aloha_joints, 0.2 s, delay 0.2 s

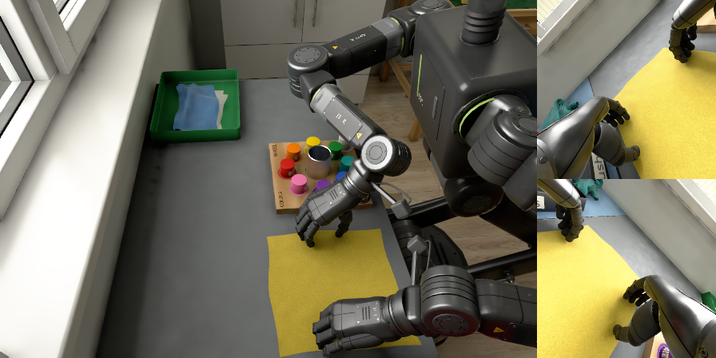R joints 92 -19 -94 98 44 -96 98, 347 226 16, -1 0 -100, 96 28 -1, 50, tips 15 14 124, 21 79 125, 4 79 125, -13 80 122, -28 81 109. L joints 109 118 -107 133 73 -48 12, 332 428 16, 0 0 -100, -99 13 0, 50, tips 15 -14 124, 21 -79 125, 4 -79 125, -12 -80 122, -28 -81 109. Torso joints 152. Base. Camera 476 671 687, -1 -67 -74, -100 1 0
[1.897, 2.053, -1.864, 2.328, 1.272, -0.832, 0.211, 0.52, 0.015, -0.014, 0.124, 0.021, -0.079, 0.125, 0.004, -0.079, 0.125, -0.012, -0.080, 0.122, -0.028, -0.081, 0.109, 1.608, -0.325, -1.641, 1.705, 0.771, -1.683, 1.717, 0.52, 0.015, 0.014, 0.124, 0.021, 0.079, 0.125, 0.004, 0.079, 0.125, -0.013, 0.080, 0.122, -0.028, 0.081, 0.109, 0.152, 0.000, 0.000, 0.000]

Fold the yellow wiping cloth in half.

[1.896, 2.051, -1.872, 2.326, 1.265, -0.825, 0.214, 0.52, 0.015, -0.015, 0.124, 0.021, -0.079, 0.125, 0.004, -0.079, 0.125, -0.012, -0.079, 0.122, -0.028, -0.082, 0.109, 1.569, -0.323, -1.628, 1.702, 0.734, -1.703, 1.693, 0.52, 0.015, 0.015, 0.124, 0.021, 0.078, 0.125, 0.004, 0.079, 0.125, -0.013, 0.079, 0.122, -0.028, 0.081, 0.109, 0.152, 0.000, 0.000, 0.000]
